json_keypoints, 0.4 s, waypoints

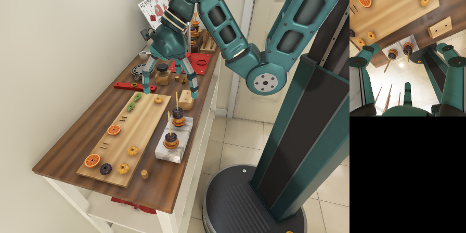R 344 -159 1041, 0 0 -100, -100 4 0, 138, tips 0 -75 153, 68 39 153, -68 39 153. Base. Camera 478 296 1356, -20 -70 -69, -94 34 -7
{"arm": {"points": [343.6, -159.0, 1161.0, 422.7, -162.5, 1041.0, 264.4, -155.7, 1041.0], "thumb": [0.0, -75.5, 152.8], "index": [67.6, 39.1, 152.8], "middle": [-68.3, 39.4, 153.1]}, "base": [0.0, 0.0, 0.000]}

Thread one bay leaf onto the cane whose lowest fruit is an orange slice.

{"arm": {"points": [375.6, -201.5, 1145.5, 440.0, -213.2, 1025.7, 311.9, -191.0, 1025.3], "thumb": [0.0, -66.2, 152.6], "index": [51.5, 29.5, 152.7], "middle": [-53.1, 30.9, 153.0]}, "base": [-0.2, 0.0, 0.000]}
